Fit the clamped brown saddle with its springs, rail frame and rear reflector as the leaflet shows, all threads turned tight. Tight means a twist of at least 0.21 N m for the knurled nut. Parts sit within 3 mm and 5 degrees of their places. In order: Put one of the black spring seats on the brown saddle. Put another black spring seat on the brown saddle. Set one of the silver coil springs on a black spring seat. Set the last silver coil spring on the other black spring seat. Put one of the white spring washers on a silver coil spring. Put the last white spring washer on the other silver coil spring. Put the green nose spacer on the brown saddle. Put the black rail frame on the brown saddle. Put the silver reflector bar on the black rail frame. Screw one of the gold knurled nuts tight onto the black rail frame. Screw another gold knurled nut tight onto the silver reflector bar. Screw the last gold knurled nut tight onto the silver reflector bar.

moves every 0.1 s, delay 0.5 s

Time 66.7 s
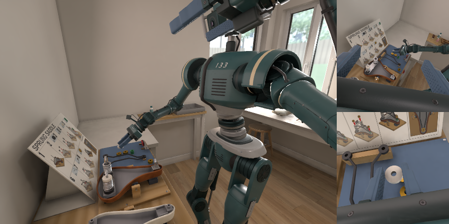C516 R431601445427558464456500590031e513565526 L512482341433533566571502571110e577533298

R508480451500496500500
R507482458500497500500
R505486466500498500500
R504490474500498500500
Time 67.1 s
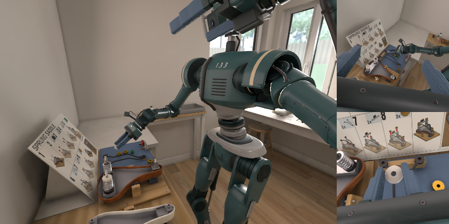C516 R435589422429557460451500587031e506572511 L512482341433533566571502571110e577533298

R504492480
R502495489
R501498496
hold
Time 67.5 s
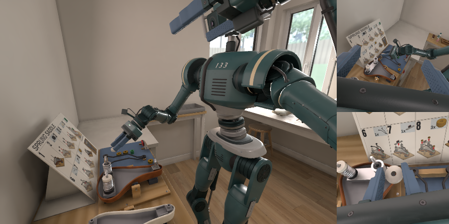C516 R439580402430557457447500585031e500576493 L512482341433533566571502571110e577533298

hold
R497501498499500499500
R493501496497500499500
R487501493495500498500
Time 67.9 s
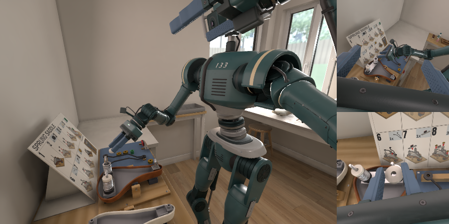C516 R441577394431557456446500584031e497575485 L512482341433533566571502571110e577533298

R484501491494500497500e498499493
R486502492495500498500
R492504495497500499500
R497506498
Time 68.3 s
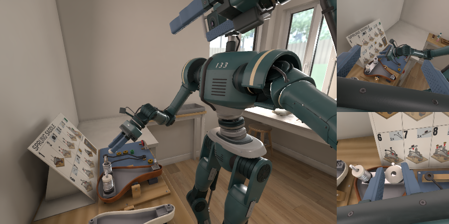C516 R440577393432557455446501584031e497575484 L512482341433533566571502571110e577533298

R499508500
R500510501
R499512502
R499513501
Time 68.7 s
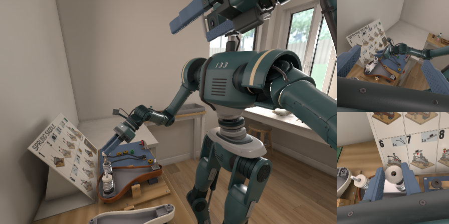C516 R435578390433556451446508583031e496575482 L512482341433533566571502571110e578533298

R500513502
R500509502
hold
hold
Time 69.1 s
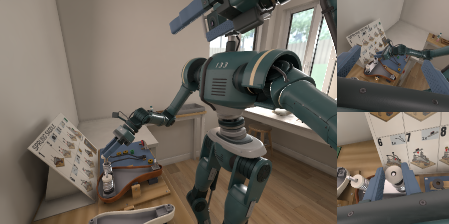C516 R434581389434556450446509583031e497575482 L512482341433533566571502571110e577533298

hold
R499502501502500500500
R499503501504500501500
R500504500505500503500
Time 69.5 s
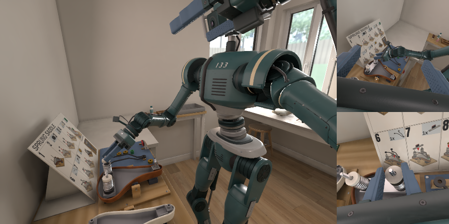C516 R434585389434556450445509583031e499576483 L512482341433533566571502571110e578533298

R500506500506501504500
R500507500505500503500
R501506500503500501512
hold
R500502500
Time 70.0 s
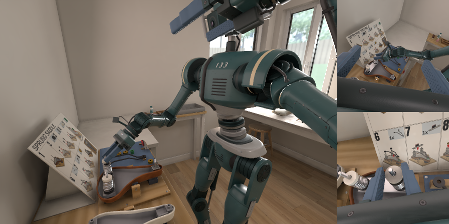C516 R434586389433556452445506583031e498576483 L512482341433533566571502571110e577533298

hold
hold
hold
R504497503
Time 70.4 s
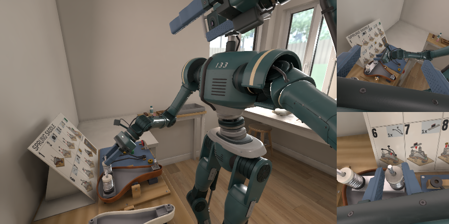C516 R434588389431557455445499584037e498576482 L512482341433533566571502571110e577533298

R508495509
R512497520500501500500e510504517
R514499531500501499491e514504527
R516504543501502499500
R515508550501503499500
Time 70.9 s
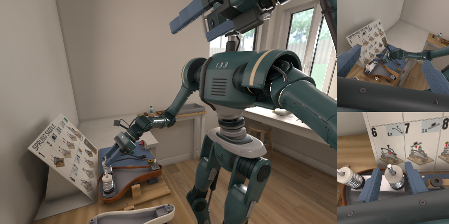C516 R434589389431557455445499584043e498576482 L512482341433533566571502571110e577533298

R514512553501503498500
R512513555501503498500
R510515555501503498500e523483550
R509517554501503498500e524479548
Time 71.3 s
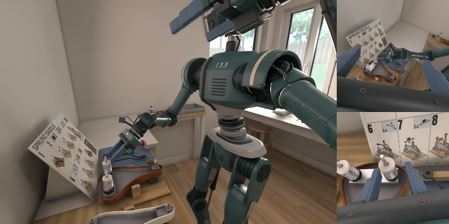C516 R439587397431557456446500584042e502577489 L512482341433532566571502571110e577533298

R509517554501502498500e522475546
R509517552501502499500e520471543
R507514544501503499500e517473534
R505512536e513477525
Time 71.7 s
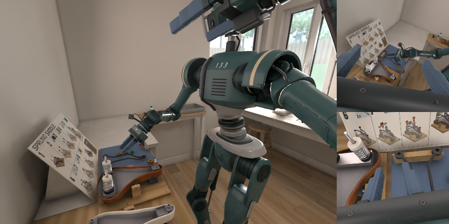C516 R444592419431559459449500586034e509574510 L512482341433532566571502571110e577533298

R503509527501502499500e509482518
R503507521e506487512
R501504511
hold
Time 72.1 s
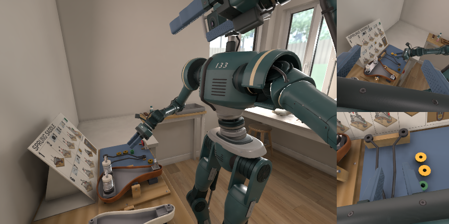C516 R447598438431561462452500588034e518564530 L512482341433532566571502571110e577534298

hold
R500500500
R500501500
R498505500
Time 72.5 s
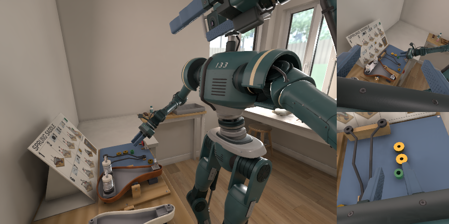C516 R449603453431563465455500589034e522556538 L512482341433532566571502571110e577533298

R496511498
R493519496
R491525496
R492522496
R495515497
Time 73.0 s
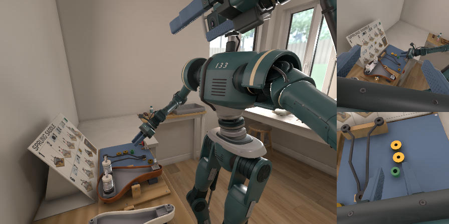C516 R449603454431563465455500589034e522555539 L512482341433533566571502571110e577533297

R498507499
R499503500500500499500
hold
R500500500500500500475
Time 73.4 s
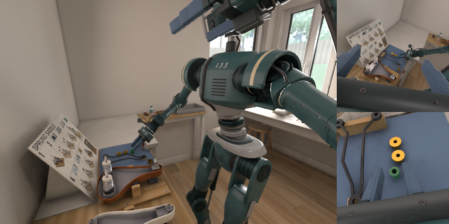C516 R447609453431563465455500589034e522560535 L512482341433533566571502571110e577533297

hold
hold
hold
hold
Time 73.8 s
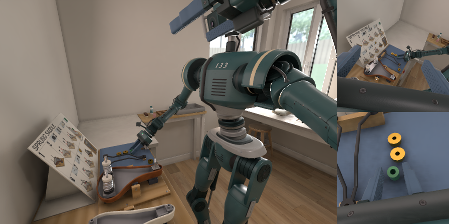C516 R444614452431563465455500589034e522562533 L512482341433533566571502571110e577533297

hold
hold
hold
R503496499
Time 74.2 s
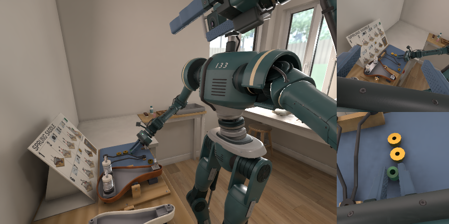C516 R444614452431563465455500589019e522562533 L512482341433533566571502571110e577533297

R507490496500499500500
R514483487500496500500
R521479477500494500500e500500500
R527476467500492500500e500505495
R532476460500490500500e498509491
R533476456500489500500e496512486
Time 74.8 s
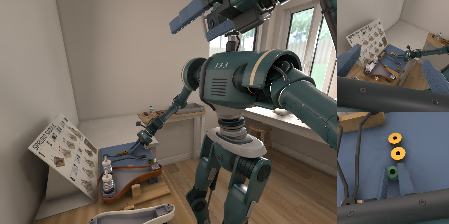C516 R445614452431563465455500589019e522562533 L512482341433533566571502571110e577533297

R533477456500489500500e495516482
R534478455500489499500e495519478
R534479455499489499500
R534479454499489500500
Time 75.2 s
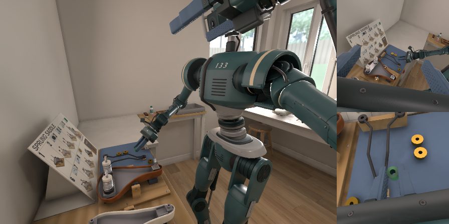C516 R455604442434563458447500584019e522562533 L512482341433533566571502571110e577533297

R533480455500489500500
R529483461500490500500e495519466
R524486468500492500500e497515470
R518490477500494500500e499511477
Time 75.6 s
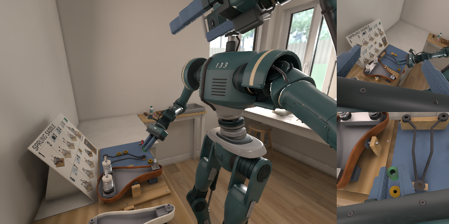C516 R470595424442563449434500575019e520568526 L512482341433533566571502571110e577533298

R513492483500495500500
R507496490
hold
hold
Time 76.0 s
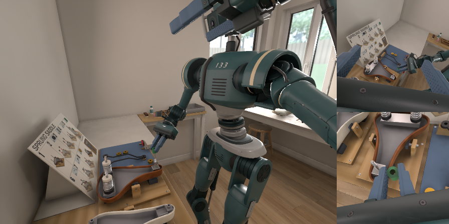C516 R482588409449563442425500566019e518577512 L512482341433533566571502571110e578533298

hold
hold
R498500497499500499500
R495500494
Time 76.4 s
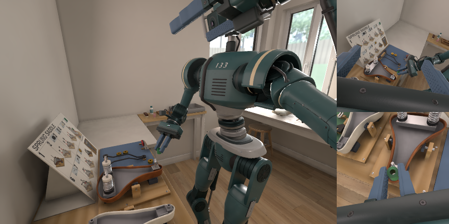C516 R488584402453563438420500561019e518580504 L512482341433533566571502571110e577533298

R491500489498500499500
R489501486498500499500
R491502488498500499500
R495504492498500499500
R497506497
R499508499
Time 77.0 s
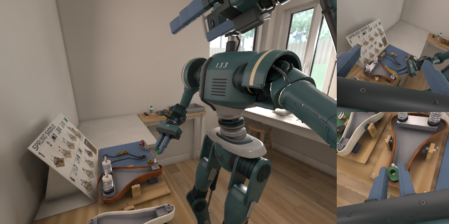C516 R487584400453563438420501561019e517580503 L512482341433533566571502571110e577533298

R499510501
R499512501
R499513501
R500513501
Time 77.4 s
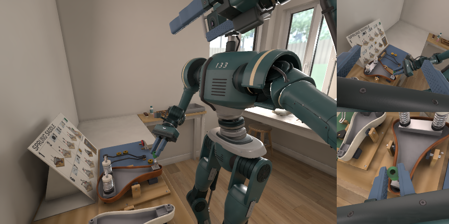C516 R484585395454562436420504560019e515581500 L512482341433533566571502571110e577533298

R500509501
R499504501
hold
hold
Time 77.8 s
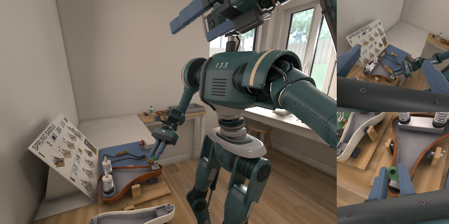C516 R483589395454562436420504560019e516581501 L512482341433533566571502571110e577533298

R500505501502500502500e505502497
R500509500503500503500
R500512500503501503500
R500510500502500502511
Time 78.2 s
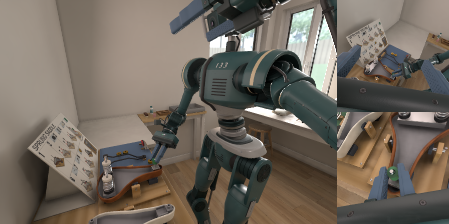C516 R483593395455561435420504560019e517580502 L512482341433533566571502571110e577533298

R500506500501500501500
R500502499
hold
hold
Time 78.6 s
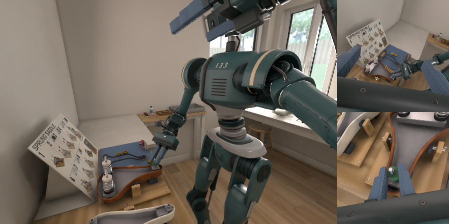C516 R483595395453562437420501560019e518581502 L512482341433533566571502571110e577533298

hold
R503496504
R505492508500501500500
R506485517500503500500
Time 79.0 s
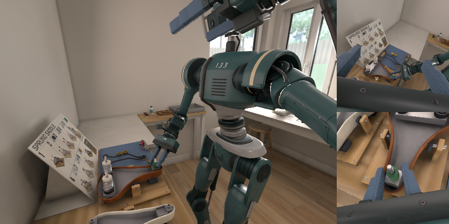C516 R483597395452562438421499561030e519581502 L512482341433533566571502571110e577533298

R503481526500505500536
R490481535499508501500
R474485539499511501500e501488526
R460492537499514501500e498488520
R452499531499514501500e494490513
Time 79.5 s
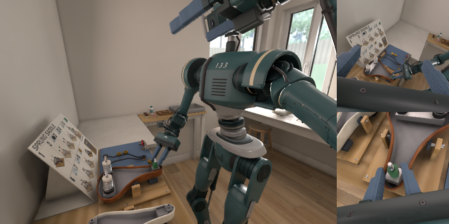C516 R484595397451562438421499561030e520581503 L512482341433533566571502571110e577533298

R448504527499514501500e491493508
R446507525499513501500e490496503
R447510523499513501500
R450513520499513501500
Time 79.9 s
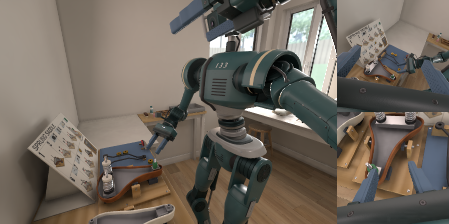C516 R480589410445561443428499569054e520577512 L512482341433532566571502571110e577533298

R456515517499513501500
R464516512499511501500
R477515507500507501500
R488512503500504501500
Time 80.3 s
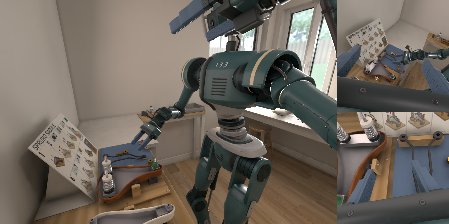C516 R456590422433559455445500583066e517574516 L512482341433533566571502571110e577533298

R496507500
R499503500500501500500
R501500500
hold
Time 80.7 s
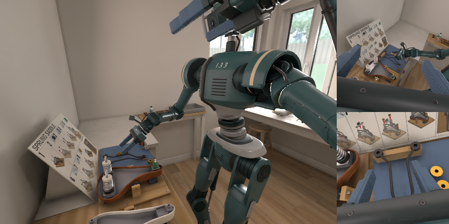C516 R438596427426558466459501591066e514575513 L512482341433533566571502571110e577533298

R500501499
R498505499
R495510498
R491518497
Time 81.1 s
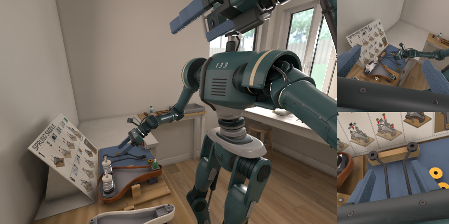C516 R436599428425558468462500592066e514576511 L512482341433533566571502571110e577533298

R489524496
R491522497e502505489
R494515498
R497507499
hold
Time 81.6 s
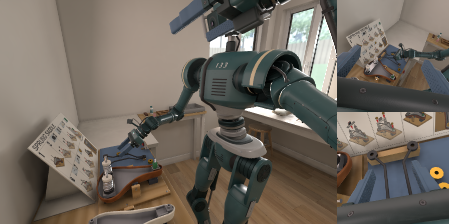C516 R436601427425558469462500592066e514576510 L512482341433533566571502571110e577533298

hold
R500500500500500500472
hold
hold
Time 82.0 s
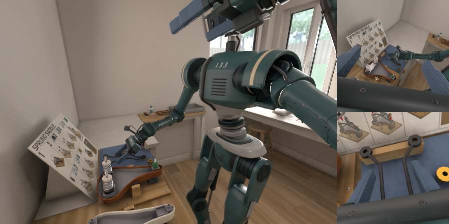C516 R432609426425558468462500592066e514578506 L512482341433533566571502571110e578533298

hold
hold
hold
hold
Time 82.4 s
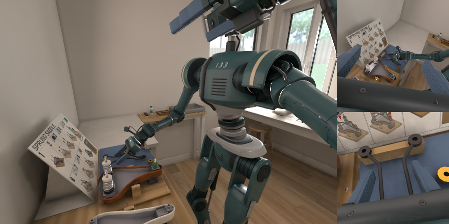C516 R432610426425558468462500592062e514578506 L512482341433533566571502571110e578533298

hold
R502495500
R505487500
R509475498
R513465494
R516456484
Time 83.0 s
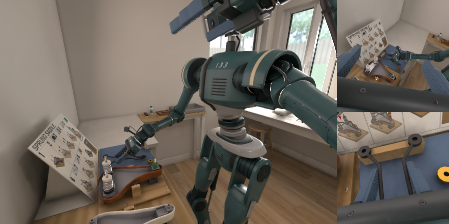C516 R432610426425558468462500592049e514578506 L512482341433533566571502571110e577533298

R517454475e491506478
R516456466e488509464
R515460460e486508456
R514467454e485505449
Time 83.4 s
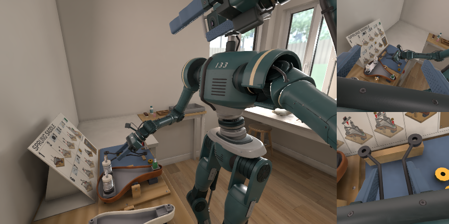C516 R434603425425558468462500592049e514577507 L512482341433533566571502571110e578533298

R515476450e488503447
R514491453e495502454
R512503460e501502465
R509510472e504502479
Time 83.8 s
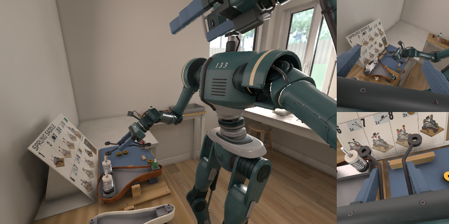C516 R442585415425558469462500592049e511579500 L512482341433533566571502571110e577533298

R505510484e504501489
R502506493500499500500
R501502498
hold
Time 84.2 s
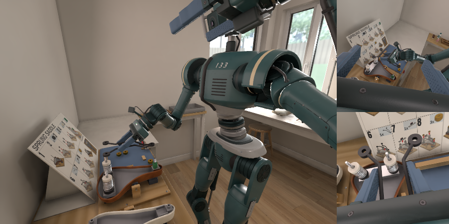C516 R448577396424557469462500592049e506581479 L512482341433533566571502571110e577533298

hold
R501499494501501498500
R503499487501501496500
R504499483501500496500
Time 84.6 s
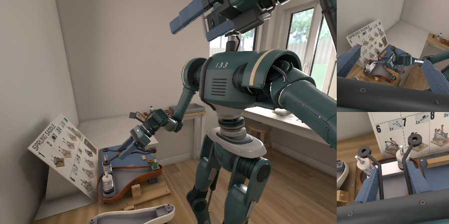C516 R450580390424557468462500592049e508581473 L512482341433533566571502571110e578533298

R504502486502500496500
R503505491
R501507497
R500510500
R499511500
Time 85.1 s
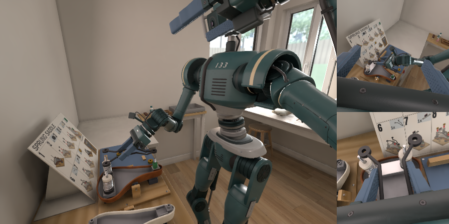C516 R450580387426559469462500593049e508581469 L512482341433533566571502571110e578533298

R499512499
R499512500
hold
R500503501
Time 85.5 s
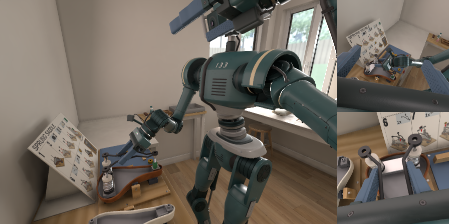C516 R451582383428563471462500593049e507580465 L512482341433533566571502571110e578533298

R500500500
hold
hold
R500501500499500502500
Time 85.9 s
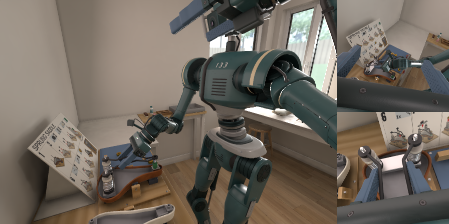C516 R451587383428562470462500593049e508581467 L512482341433533566571502571110e578533298

R500502501498500504500
R500503501498500504500
R501503500499500503500
R500503500500500502500
hold
